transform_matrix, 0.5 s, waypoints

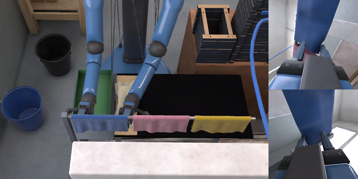R 739 -250 248, 84 -5 53, -53 3 85, 52. L 731 -45 236, 84 -13 53, 53 -8 -85, 53. Base. Camera 1361 -18 1542, -53 1 -85, 0 100 1
right matrix: 0.059 -0.534 0.844 0.739 0.998 0.028 -0.052 -0.250 0.005 0.845 0.534 0.248; gripper: 0.052
left matrix: -0.149 0.525 0.838 0.731 -0.989 -0.076 -0.129 -0.045 -0.004 -0.848 0.531 0.236; gripper: 0.053
base: 0.000 0.000 0.000

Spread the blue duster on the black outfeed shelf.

right matrix: 0.059 -0.525 0.849 0.740 0.998 0.026 -0.053 -0.250 0.005 0.851 0.525 0.248; gripper: 0.040
left matrix: -0.150 0.525 0.838 0.732 -0.989 -0.077 -0.128 -0.046 -0.003 -0.847 0.531 0.236; gripper: 0.039
